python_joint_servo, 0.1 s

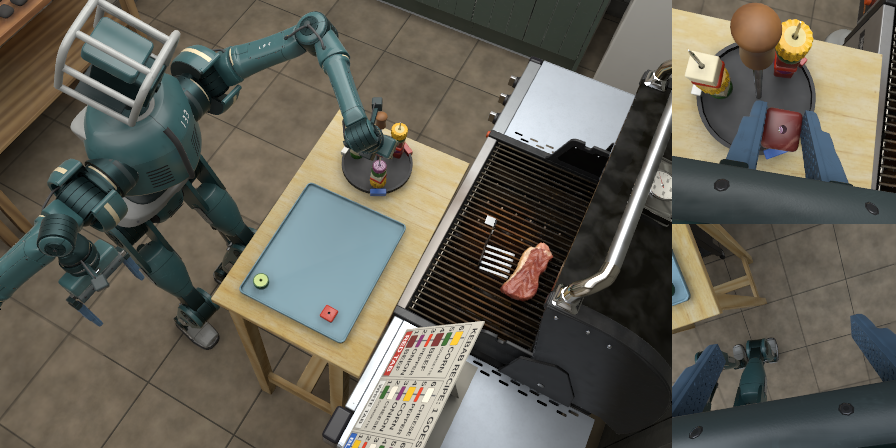R joints 156 82 -105 121 -66 114 -137, 303 -361 285, 29 -1 -96, 0 -100 1, 110. L joints 123 34 -122 83 -88 107 131, 513 331 179, -3 57 -82, 100 6 0, 30. Torso joints 412. Base. Camera 943 -515 1453, -27 40 -87, 83 56 0
right.servo_j([2.717, 1.426, -1.837, 2.113, -1.157, 1.997, -2.387])
right.gripper.move(0.110)
left.servo_j([2.144, 0.597, -2.121, 1.451, -1.532, 1.860, 2.287])
left.gripper.move(0.030)
torso.move(0.412)
base.move(0.000, 0.000, 0.000)

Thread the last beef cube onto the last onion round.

right.servo_j([2.716, 1.430, -1.838, 2.117, -1.159, 1.995, -2.387])
left.servo_j([2.122, 0.599, -2.150, 1.475, -1.535, 1.816, 2.320])
left.gripper.move(0.025)
torso.move(0.413)
